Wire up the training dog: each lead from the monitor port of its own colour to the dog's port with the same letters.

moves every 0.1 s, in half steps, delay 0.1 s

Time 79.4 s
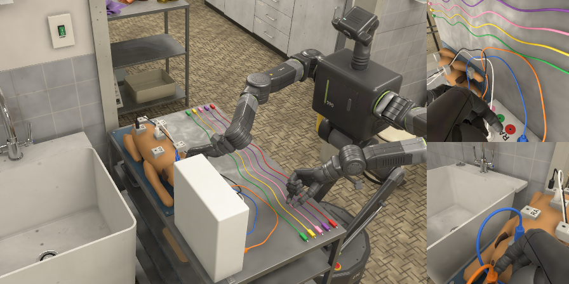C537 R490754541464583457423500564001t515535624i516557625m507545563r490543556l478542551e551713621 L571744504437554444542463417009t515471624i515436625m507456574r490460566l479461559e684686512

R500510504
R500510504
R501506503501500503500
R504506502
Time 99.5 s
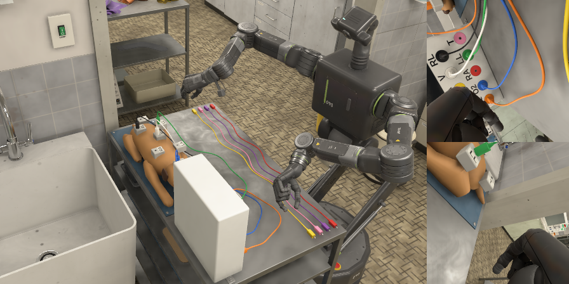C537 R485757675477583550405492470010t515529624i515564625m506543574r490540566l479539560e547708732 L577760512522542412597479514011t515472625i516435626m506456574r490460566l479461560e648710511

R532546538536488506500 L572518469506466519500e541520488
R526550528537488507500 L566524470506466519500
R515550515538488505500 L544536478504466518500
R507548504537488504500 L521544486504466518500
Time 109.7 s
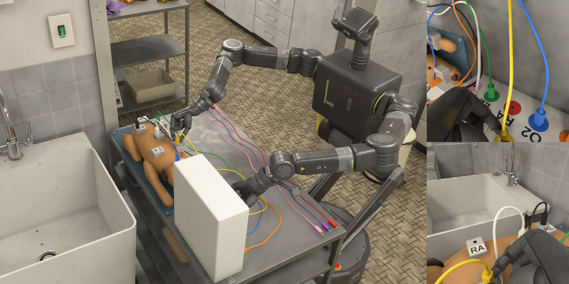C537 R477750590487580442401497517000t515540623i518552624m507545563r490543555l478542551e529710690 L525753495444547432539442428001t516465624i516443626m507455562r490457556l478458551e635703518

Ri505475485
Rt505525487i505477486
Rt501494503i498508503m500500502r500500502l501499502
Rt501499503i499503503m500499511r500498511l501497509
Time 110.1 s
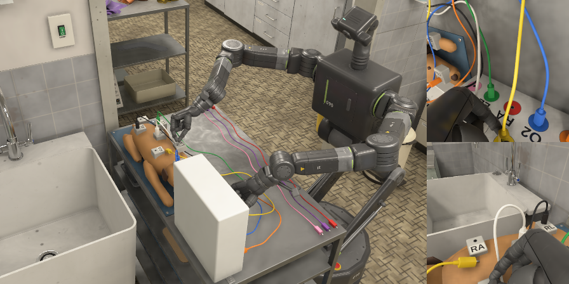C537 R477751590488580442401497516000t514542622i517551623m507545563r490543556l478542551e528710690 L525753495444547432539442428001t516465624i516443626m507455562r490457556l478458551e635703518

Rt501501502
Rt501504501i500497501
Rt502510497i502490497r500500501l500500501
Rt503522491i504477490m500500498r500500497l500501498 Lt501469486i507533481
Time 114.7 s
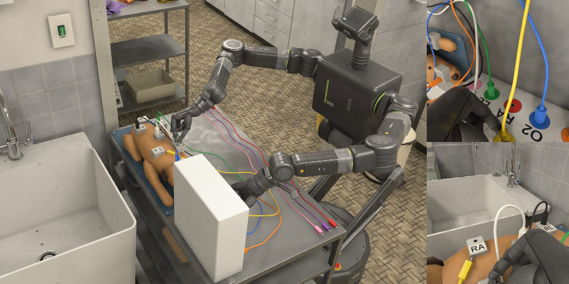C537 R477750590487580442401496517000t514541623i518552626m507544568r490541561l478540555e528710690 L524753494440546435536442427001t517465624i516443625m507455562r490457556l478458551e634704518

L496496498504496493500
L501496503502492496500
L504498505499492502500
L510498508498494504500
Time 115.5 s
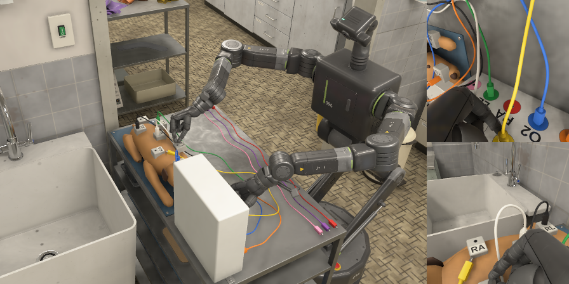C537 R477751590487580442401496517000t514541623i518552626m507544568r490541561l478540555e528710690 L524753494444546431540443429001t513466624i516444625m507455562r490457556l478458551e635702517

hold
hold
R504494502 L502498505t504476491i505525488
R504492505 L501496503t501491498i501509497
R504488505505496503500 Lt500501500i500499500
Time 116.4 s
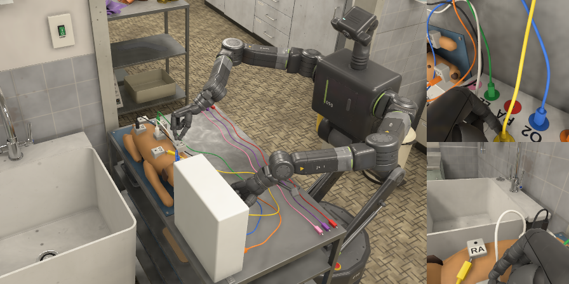C537 R477748591486585449401488508000t515541623i518554626m507544569r490541561l478540555e529707690 L524753495444547432540443428006t513469624i516441626m507455562r490457556l478458551e635702518

R504482502527478517500i498511500l500500502 L510492508t501506500i499492500m500503504r500500503l501503503
R505484503527478517500r500500502l500500502 L512490511t502504501m500501505r500502506l500501504
R506482501529478518500m500500501r500500502 L515490515m500501508r500501503l501502504
R506484497527480517500t501500500i499501500r500501501 L516488516r500503504l500501505
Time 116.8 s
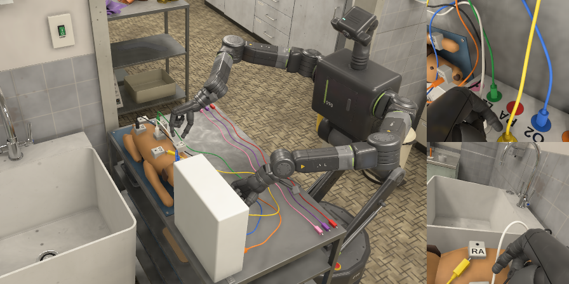C537 R478745592482591464403477490012t514528624i516565626m506544574r490540565l478540558e529704689 L526752497444547432540443428014t514474624i515434625m507457567r490458560l478460554e636701517

R508484490526478519500 L515486518r500502504l500500503
R505488487526478519500l501499501 L517486519m500500502l500500503
R507492483529478518500 L517486519t501497500i500502500m499500503r500499503l501500502
R506496481529480518500 L518482521t501492499i501506499m499500502
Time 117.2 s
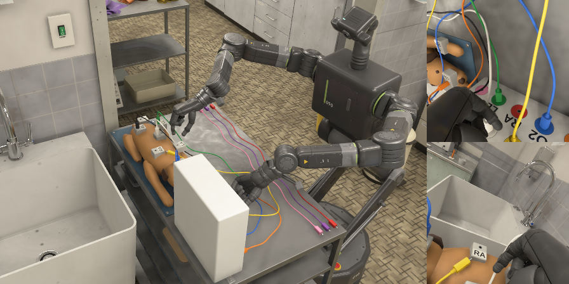C537 R478743590474594479410468470012t515528624i515566626m506544575r490540566l478539559e529700686 L529749500444547432540443428014t514474625i515433625m507457572r490461564l478461558e640698516

R506496481529480518500t500501500 L520482522t500498500i500502500e514476499
R505498482527480517500e502484471 L523482524e514476499
R508498481527478517500 L524480527t500502500
R506496481526478519500 L523478529
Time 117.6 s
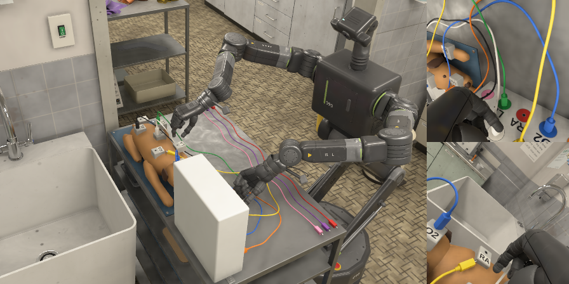C537 R478743587465593494420466451011t515529624i515566626m506544575r490540566l479539559e529697680 L532746505444547432540443428009t515471625i515436625m506457574r490460566l479461559e643693515

R508502481527478517500 L524482527
R505500482527478517500 L523482524
R505500482527478517500 L523482524
R505498482526480519500 L526482523
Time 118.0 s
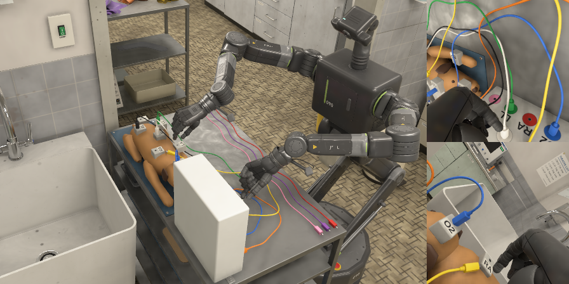C537 R479743583454588505433469432011t515529624i515566626m506544575r490540566l479539559e530695675 L537743510444547432540443428010t515471624i515435625m506457574r490460566l479461559e647691514

R504500484526480519500 L526482523
R504502484527478517500 L528486524
R502506488527478517500 L529486523
R500506488527478517500 L530486521
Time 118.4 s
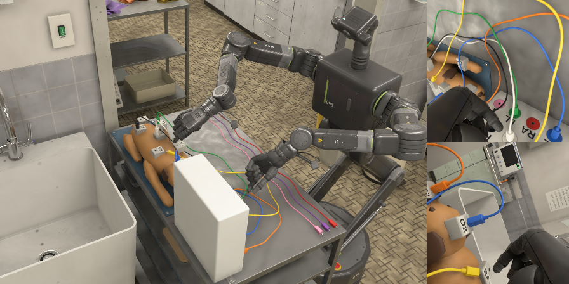C537 R479744580442580513448476418011t515529624i515566626m506544575r490540566l479539559e531693670 L542740514444547432540443428010t515471624i515435625m506457574r490460566l479461559e651689514

R499508490527478517500 L528488520e519488499
R498508492528478520500 L531488519e521484500
R498508495528478520500 L531488519
R497506496527480517500 L531488519
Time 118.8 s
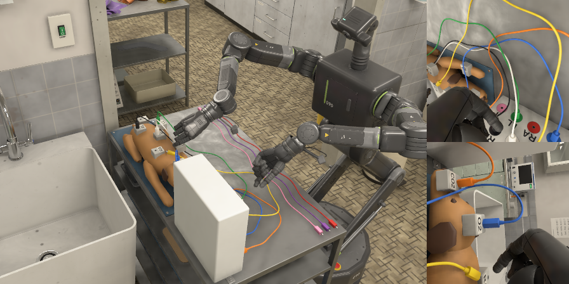C537 R478745578429568518464487408011t515529624i515566626m506544575r490540566l479539559e531692667 L548738518444547432540443428010t515471624i515435625m506457574r490460566l479461559e656686513

R497510496527480517500 L531490519
R497510496527478517500 L531488519
R495510497527478517500 L531488519
R496510498527478517500 L531490519
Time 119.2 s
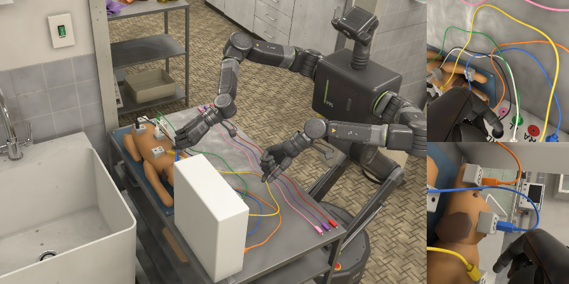C537 R476747577419556519479503402011t515529624i515566626m506544575r490540566l479539559e532691664 L554736522444547432540443428010t515471624i515435625m506457574r490460566l479461559e661685512

R496510498527480517500 L529490518
R498506499522484514500 L525490516
R498504499515488510500 L518492512
R500500500508492507500 L510496508
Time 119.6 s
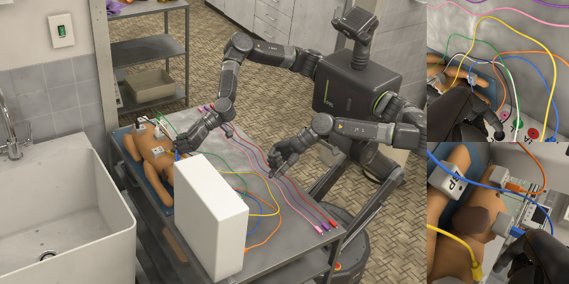C537 R475749576411543517490518402011t515529624i515566626m506544575r490540566l479539559e533690662 L559734525444547432540443428010t515471624i515435625m506457574r490460566l479461559e665685512

hold
L501498503
R501498503
hold
R501500503
R500506500501500498500
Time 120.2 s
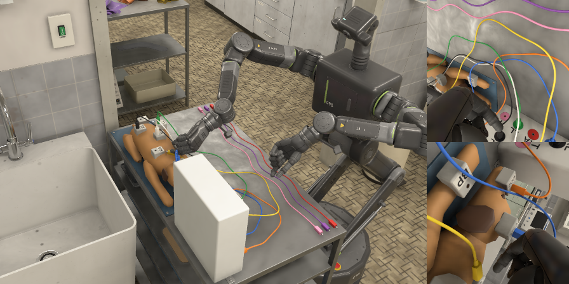C537 R475749576410541516492520402011t515529624i515566626m506544575r490540566l479539559e533690662 L560734525444547432540443428010t515471624i515435625m506457574r490460566l479461559e665685512

R497514501500500496500
R496522500
R496524500500500496500
R497520501
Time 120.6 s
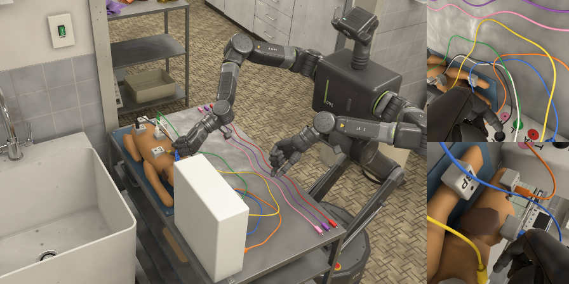C537 R474753576411543516493521402011t515529624i515566626m506544575r490540566l479539559e532693661 L560734525444547432540443428010t515471624i515435625m506457574r490460566l479461559e665685512

R499514502t500504500i501495500
R499508502
R501504503t500504500i501494500
Rt500504500i501494500
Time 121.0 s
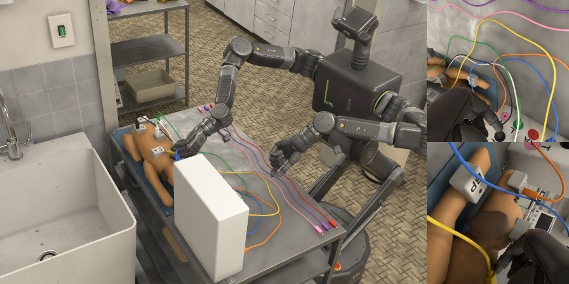C537 R474755576412544515493521402006t515532624i516563626m506544575r490540566l479539559e532694661 L560734525444547432540443428010t515471624i515435625m506457574r490460566l479461559e665685512

R500504504t500504500i501494500
R500504504501500498500t500504500i501493500
Rt500506498i501491497m500500499
Rt502519493i504479491m500500497r500500498l500500498
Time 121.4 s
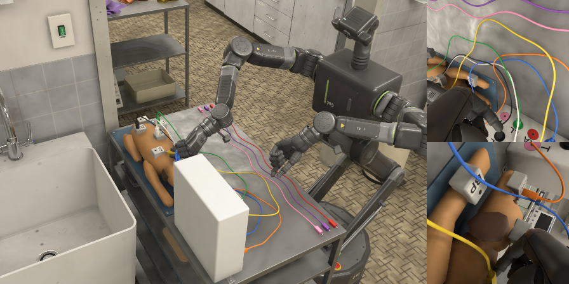C537 R474755575412544515494521402003t515534625i516559627m506544574r490540566l479539559e532694661 L560734525444547432540443428010t515471624i515435625m506457574r490460566l479461559e665685512

Rt504530486i507469483r500500497
Rt505533484i507468482m500500497l501500497
R499504506t505533484i506467482m500500497r500500497
Rm500500497r500500497l501501497
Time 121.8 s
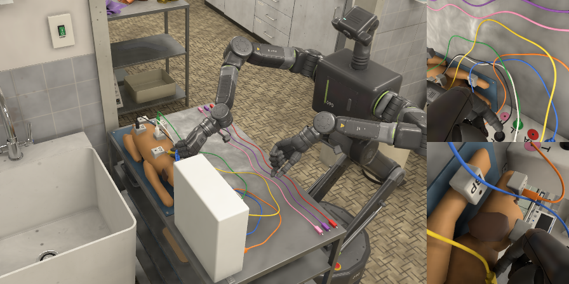C537 R474755575412544515494521402000t514535624i516557626m506544571r490540563l479539557e532694661 L560734525444547432540443428010t515471624i515435625m506457574r490460566l479461559e665685512

Rm500500497
Rm500500497r500500497l500500498
R500498504m500500497l500500498
R500492504m500500497r500501497l500500498
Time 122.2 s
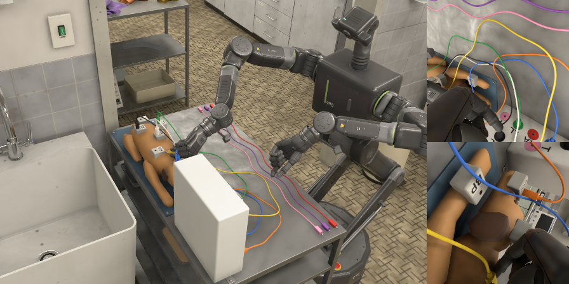C537 R474755576412544515494521402000t514535624i516557626m506544567r490540560l479540554e532694661 L560734525444547432540443428010t515471624i515435625m506457574r490460566l479461559e665685512

R503486504
R504478502t506526489i505474488m500500497r500501498l500501498
R506474501493504496500t505518494i503482493r500501498
R506472501488510493500t504516494i503484494m500501497
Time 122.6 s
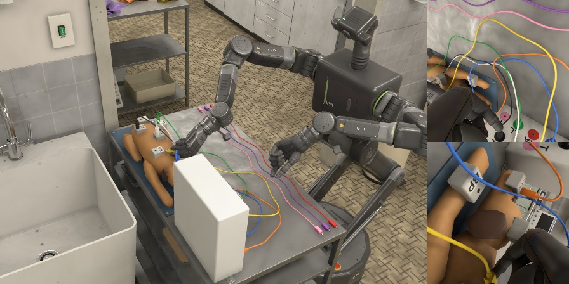C537 R474753576412545516493521402001t515535624i516557626m506544564r490541557l479540552e532692662 L560734525444547432540443428010t515471624i515435625m506457574r490460566l479461559e665685512

R504474502480516487500r499501499l500501499
R503476504475520484500t502516494r499502499
R501478507471520482500
R503482511472522480500
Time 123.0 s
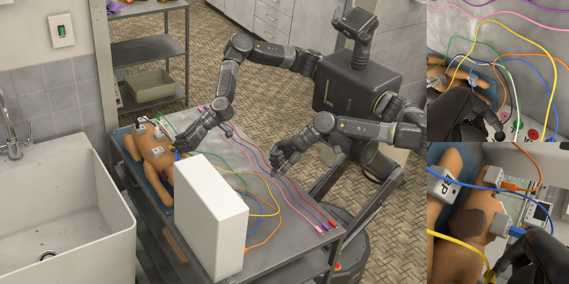C537 R475749576419555518483507402002t516535624i517558626m506545562r490543556l478542551e532691664 L560734525444547432540443428010t515471624i515435625m506457574r490460566l479461559e665685512

R502484513472522480500
R503486511471522482500
R500488513471522482500
R500490513471522482500
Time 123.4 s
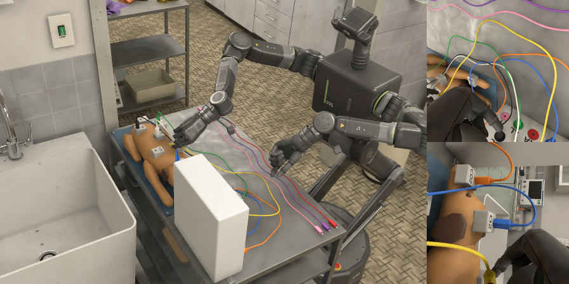C537 R476746578430569517468491406002t516535624i517558626m506545562r490543555l478542550e531693668 L560734525444547432540443428010t515471624i515435625m506457574r490460566l479461559e665685512

R500488513471522482500
R501490514474520481500
R501490514472522480500
R501492514471522482500
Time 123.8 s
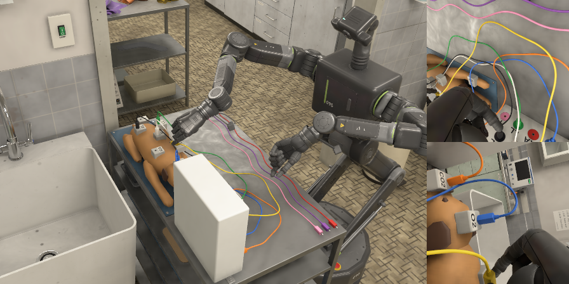C537 R476745580442581512452478415002t516535624i517558626m506545562r490543555l478542550e530694672 L560734525444547432540443428010t515471624i515435625m506457574r490460566l479461559e665685512

R501492514471522482500
R501490514471522482500e498504517
R501490514472522480500
R501490514474520481500
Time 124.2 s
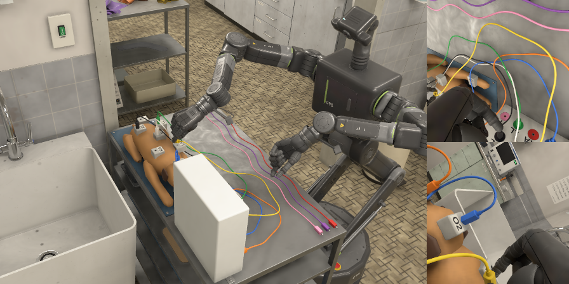C537 R476744583454589502436469429002t516535624i517558626m506545562r490543555l478542550e530696677 L560734525444547432540443428010t515471624i515435625m506457574r490460566l479461559e665685512

R501490514472520480500
R500492516471522482500
R500492516471522482500
R500494516473522483500
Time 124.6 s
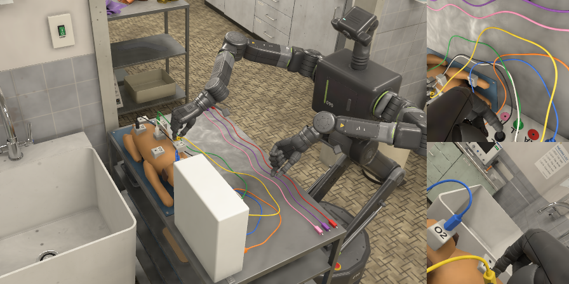C537 R477743585466594490423466446002t516535624i517558626m506545562r490543555l478542550e529698681 L560734525444547432540443428010t515471624i515435625m506457574r490460566l479461559e665685512

R501494514474522481500
R502496517472522480500
R502498517472522480500
R502500517471522482500
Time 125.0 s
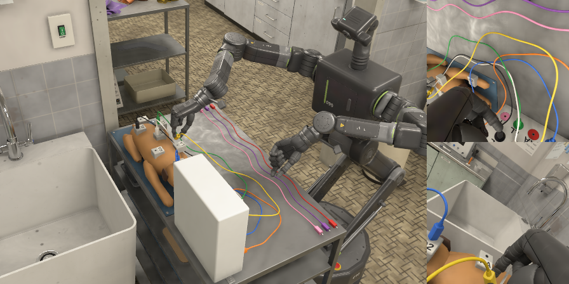C537 R477743588476594476411469466002t516535624i517558626m506545562r490543555l478542550e529701686 L560734525444547432540443428010t515471624i515435625m506457574r490460566l479461559e665685512

R501500514471520482500
R500502516471520482500
R501504514472522480500
R501506514472522480500
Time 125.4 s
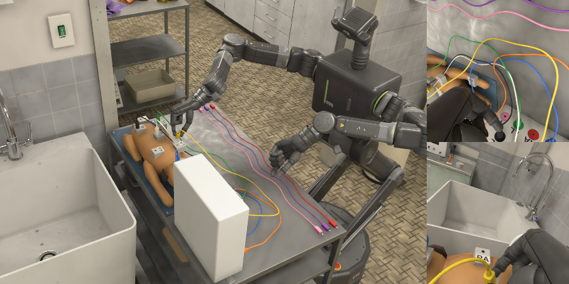C537 R477743590483590460404476485002t516535624i517558626m506545562r490543555l478542550e529704691 L560734525444547432540443428010t515471624i515435625m506457574r490460566l479461559e665685512

R501506514472522480500
R501506514473522483500
R501508514473522483500
R502508513473520483500
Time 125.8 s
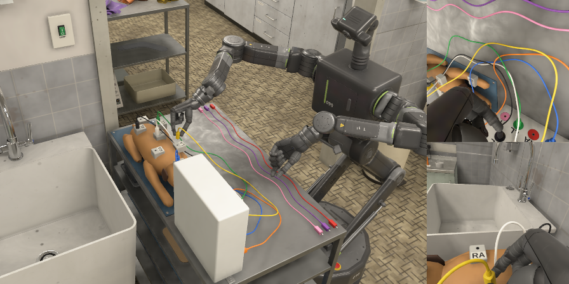C537 R477745592487583445401488505002t516535624i517558626m506545562r490543555l478542550e529708695 L560734525444547432540443428010t515471624i515435625m506457574r490460566l479461559e665685512

R502506513476516485500
R502502508483512489500e501504510
R502500505490508492500t503517495m500500501
hold
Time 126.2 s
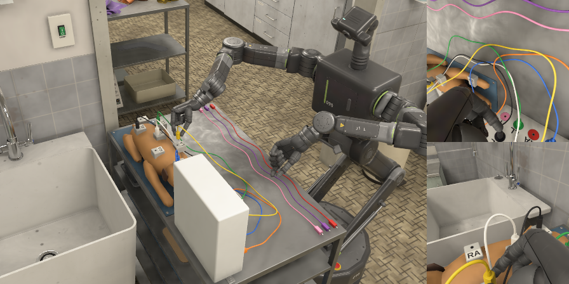C537 R477746594489575435401499516002t516535624i517558626m506545562r490543555l478542550e530710697 L560734525444547432540443428010t515471624i515435625m506457574r490460566l479461559e665685512

R503498499500500500500
hold
hold
hold
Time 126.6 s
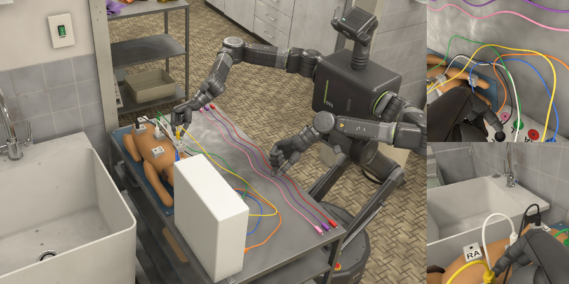C537 R477746594489575434401500517002t516535625i517558626m506545563r490543555l478542550e530710697 L560734525444547432540443428010t515471624i515435625m506457574r490460566l479461559e665685512

R502498496501500503500
R501500489500500504500
R501502482501500507500
R502504480501500507500
R501506485501500507500
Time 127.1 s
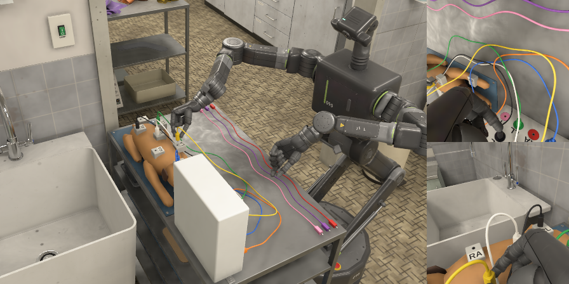C537 R477747591486574435401496517002t516535625i517558626m506545563r490543555l478542550e529711694 L560734525444547432540443428010t515471624i515435625m506457574r490460566l479461559e665685512

R501510494502500505500
R502510501
R502510501
R502508501
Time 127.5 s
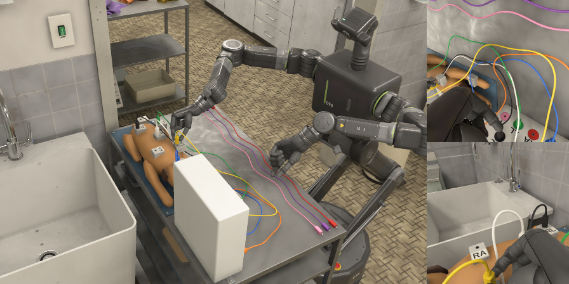C537 R477749590484575435402493517002t516535625i517558626m506545563r490543555l478542550e529712693 L560734525444547432540443428010t515471624i515435625m506457574r490460566l479461559e665685512

R502508501499502497500t503519493i502482493
Rt503522491i503479491
R500506500t503525490i504476490
Rt502528488i505473488
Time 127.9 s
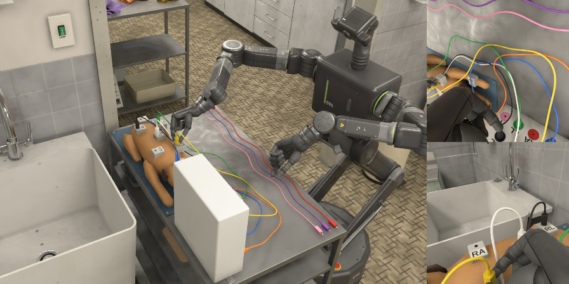C537 R477750590484574435402494518001t518535624i516558626m506545563r490543555l478542550e529712693 L560734525444547432540443428010t515471624i515435625m506457574r490460566l479461559e665685512

Rt501530487i505468484
Rt501533484i506465481
hold
R504506500502500505500
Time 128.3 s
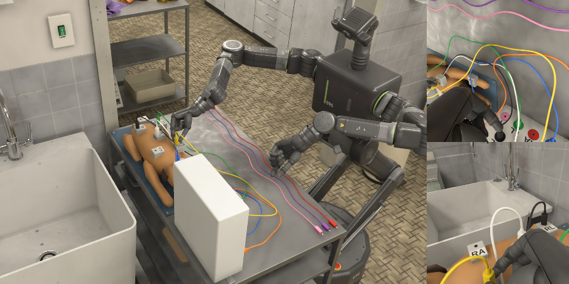C537 R477750590484574435402494518001t518536624i516557626m506545563r490543555l478542550e529712693 L560734525444547432540443428010t515471624i515435625m506457574r490460566l479461559e665685512

R507508499500500512500
R507514499503500515500
R508522498506500515500
R508526498508500511500
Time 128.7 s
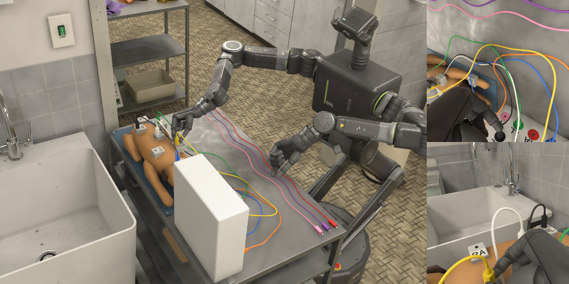C537 R477750590478573436403486518000t518536624i516557626m506545563r490543555l478542550e529714693 L560734525444547432540443428010t515471624i515435625m506457574r490460566l479461559e665685512

R506530497508500507500
R503528495511500504500
R502522492515500501500
R504522493509498505500
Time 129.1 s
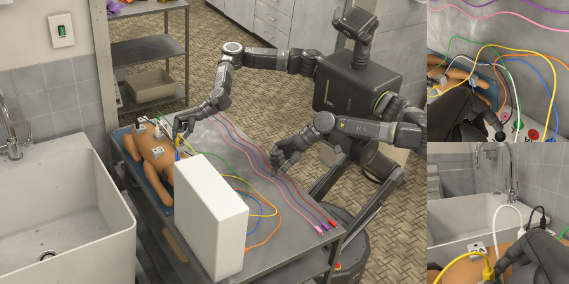C537 R478752590473575439404479517000t520537624i516558626m506545563r490543555l478542550e529714691 L560734526444547432540443428010t515471624i515435625m506457574r490460566l479461559e664685512

R506524497498498508500
R503524499489498503500
R500524500488498493500
R498522499495500488500
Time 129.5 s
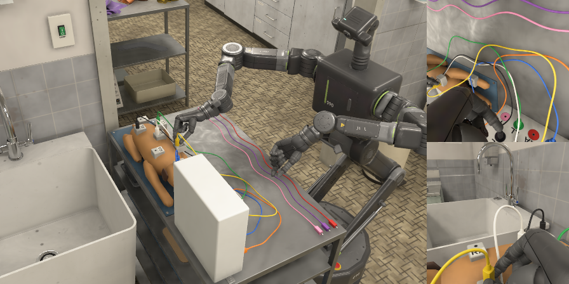C537 R478752590471572437404476517000t521538623i516558626m506545563r490543555l478542550e529716694 L560734526444547432540443428010t515471624i515435625m506457574r490460566l479461559e664685512

R498518495507500488500
R499516493
R499514493506500497500
R500508496500500496500e499492493
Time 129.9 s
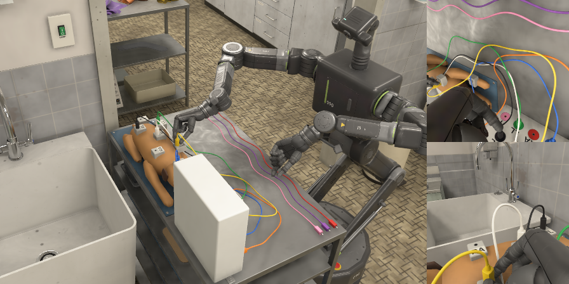C537 R478752590474573437403481517000t521538623i516558626m506545563r490543555l478542550e529715693 L560734526444547432540443428010t515471624i515435625m506457574r490460566l479461559e665685512

R497500496498500492500
R497492496496500491500
R499486497498500492500
R499488497
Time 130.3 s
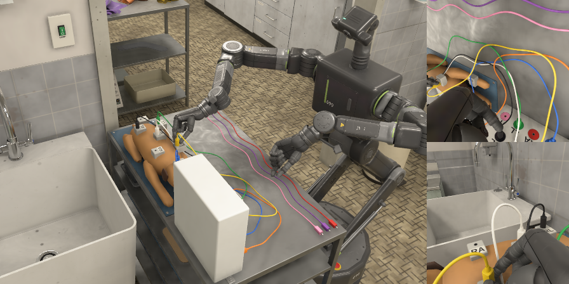C537 R478752590477573436403485517000t520537624i516558626m506545563r490543555l478542550e529713693 L560734525444547432540443428010t515471624i515435625m506457574r490460566l479461559e665685512

R499492497498498499500
R501494498
hold
hold
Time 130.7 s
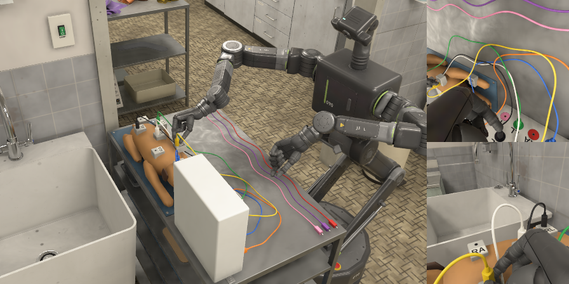C537 R477751590479574436402486517000t519537624i516558626m506545563r490543555l478542550e529713693 L560734525444547432540443428010t515471624i515435625m506457574r490460566l479461559e665685512

R501496498t500526488i506471486 L508502498501494503500
Rt500510496i502488496 L514508496502490505500
Rt500499500i500501500 L522514494501482507500
Rt500499500i500501500 L524518493502478508500
